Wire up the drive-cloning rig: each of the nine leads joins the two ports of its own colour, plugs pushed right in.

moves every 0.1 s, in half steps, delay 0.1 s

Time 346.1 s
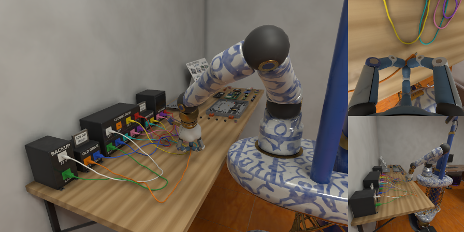C520 R511613462505591541591479535006t500489632i510506631m491506632e547510386

R485488505512476503500
R482486506515472502500t500504498m504496497
R482486506515470502500t500504497i498499499m505495496
R480486506518470502500t500505497
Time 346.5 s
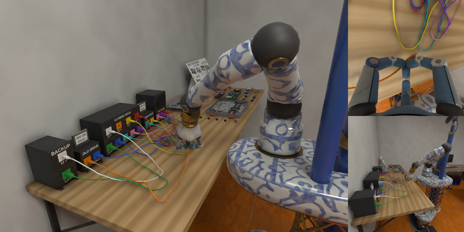C520 R508610463495587549584477549005t500489632i509505630m491505633e552509384

R479486508520472503500t500504497
R477484507518472502500i500500501m504495496
R473484509518470502500i501500501
R469482512516468500500t500503498m503495497
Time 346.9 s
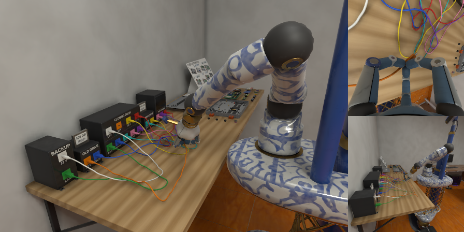C520 R503605464482580558572471563004t500489633i508504629m491505633e557508381

R462480517510468499500i499500500m505497497
R454476521505468499500m504497497
R448474524501466498500i500500501
R445474525498466499500
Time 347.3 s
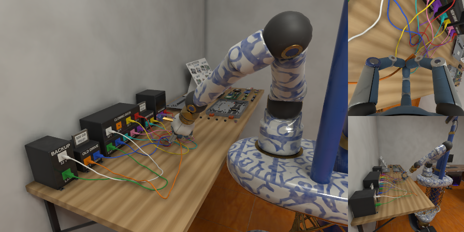C520 R494600467468575558555465576004t500489633i508504630m492506633e557502387

R438478528498466499500
R435480530500466500500m503497498
R426484532499466502500
R419490533501466503500m504497497
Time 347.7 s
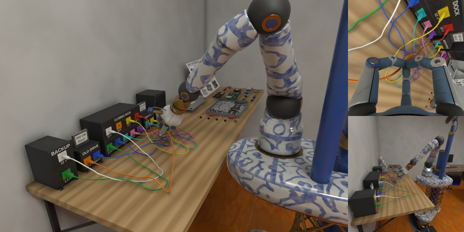C520 R480594471455575548533464587004t500489633i508504630m492506633e554490407

R415498535501468503500
R415506535501472503500
R415510535500476504500
R419514533499480502500
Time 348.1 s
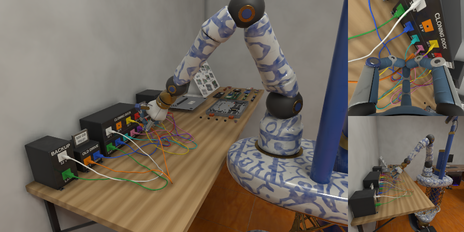C520 R462592478444574537513463592004t500489633i508504630m492506633e546488429

R432520531499486502500m503497498
R444526527499492502500t500503499
R461524521
R478518513
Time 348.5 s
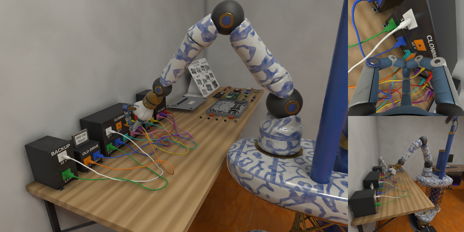C520 R446594483440573532504463593004t500489633i508504630m492506633e537492442

R491512506
R497508505i501501501
Rt500502499m502498498
hold
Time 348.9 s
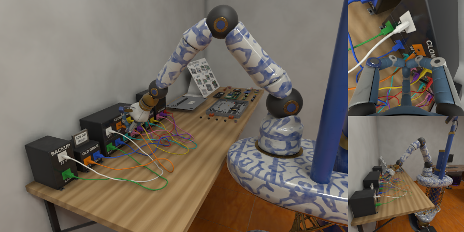C520 R443596485439573531503463593004t500490633i508505631m492506633e535494444

hold
R494504506497498501500i501501501m502498499
R489500507495498501500
R489502510
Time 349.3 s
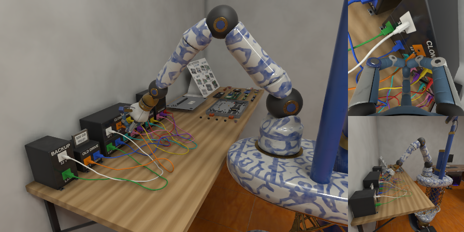C520 R443596485439573530503464593004t500490633i509505631m492506633e535495445

R492506509
R494508510
R495508511
R496510510
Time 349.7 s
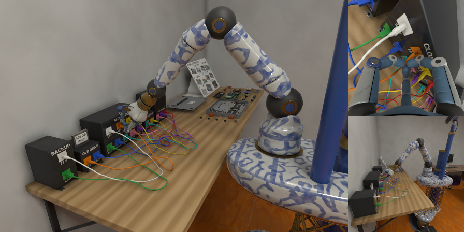C520 R441596486439573529503465594005t500490633i509506632m492506634e534495448

R495510509
R496504507
R497500505
R495496504
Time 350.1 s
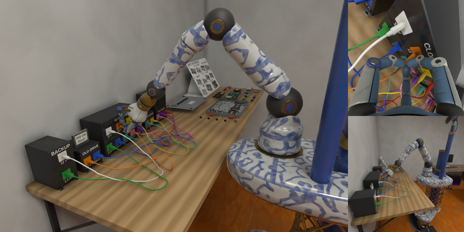C520 R440597487439573529503465594005t500490634i509506632m491506634e533496449

R494496506
hold
R495502504
hold
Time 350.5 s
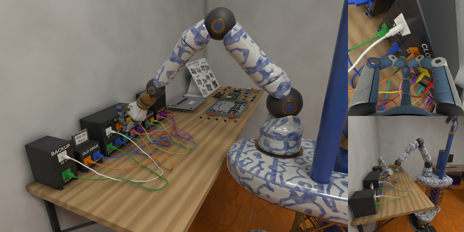C520 R440596487439573529503465594006t500489634i509506632m491506634e534496449

hold
hold
R493502507501502505500t500504497i498498498m506497496
R489502510503504511500t500507495i493496495m511495492
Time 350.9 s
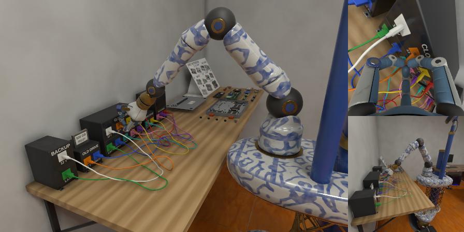C520 R440596487439573529503465594006t500489634i509506632m490505634e534496448

R488502509502504513500t500511492i489493491m515492488
R487502511503504511500t500512492i490494492m516492487
R486504512504502509500t500511492i494496495m514491489
R481504512502502508500t500508495i498499499m510493493
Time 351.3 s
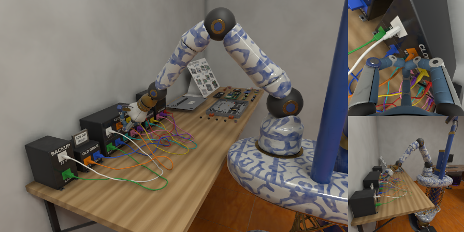C520 R439595487434568532508464593001t500490633i504503628m491506633e533496447

R484506511t500506497i499500500m508494495
R483504513t500504498i502501501m506495497
hold
R483504513
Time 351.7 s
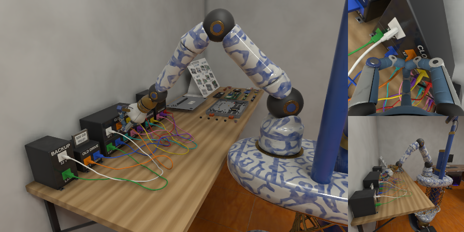C520 R438595487432566533510464593002t500489633i505503629m491506632e532497446

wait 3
R484504511t500505498m505497497
R484502511502500504500t500500499i504502502m501499499
Rt500495500i508504503m496502500
R488500509500500500500t500494500i508505503m495503501
R497494505497500493500t500495500m496504501
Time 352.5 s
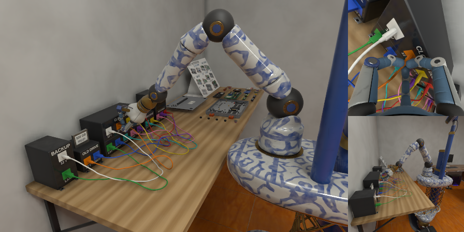C520 R438595488432565534511463592008t500486632i509505631m488505632e532497446

R510486499495500490500i505503501
R516480496493502489500t500499500i505503502
R519480495493502489500i502501501
R521482492496500491500t500501500
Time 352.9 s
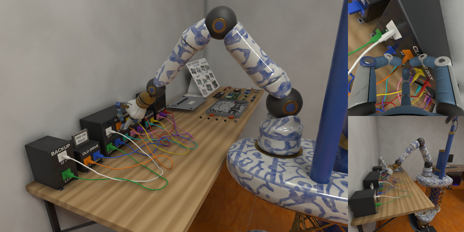C520 R439592487436570532509465593020t500482632i515509632m485509633e535495445

R527484491497500493500
R537484485
R546482481t500497500i502501500m498501500
R556478478t500491500i507504500m493504500
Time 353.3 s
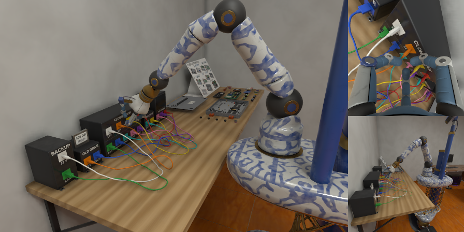C520 R446587484439573531507467594020t500483632i516509633m484509633e541490442

R562478475t500488500i510506500m490506500
R568478473t500490501
R570478470t500495500
R564480471
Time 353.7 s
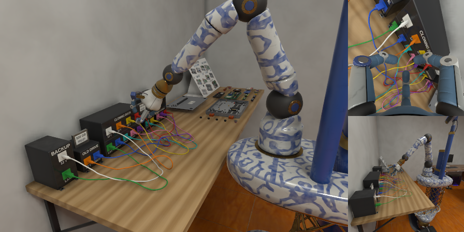C520 R460581477439573531507467594039t500472633i524514633m476514633e554482436

R554484477
R536490487
R520496494
hold
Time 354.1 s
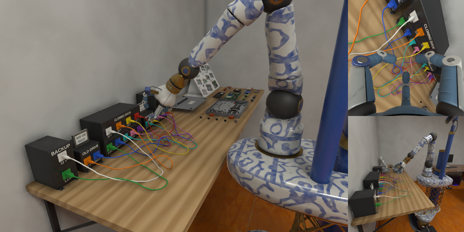C520 R472575470439573530507467594044t500470632i526515633m474515633e568478430

R498506503
hold
hold
hold
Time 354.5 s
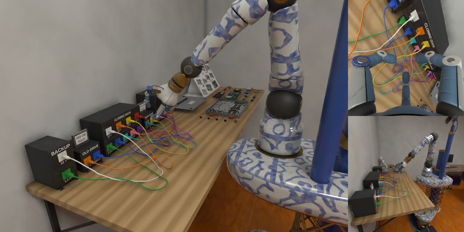C520 R474575470439573531507467594044t500470632i526515633m474515633e570478429

hold
hold
hold
hold
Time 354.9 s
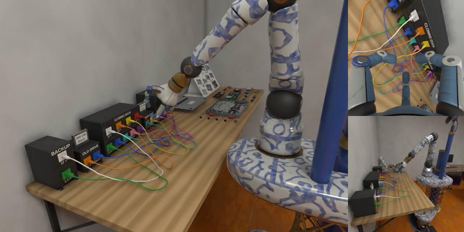C520 R474575470439573531508467594044t500470632i526515633m474515633e570478429

hold
hold
hold
hold
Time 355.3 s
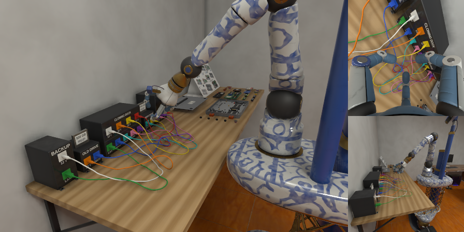C520 R474575470439573531508467594044t500470632i526515633m474515633e570478429

done
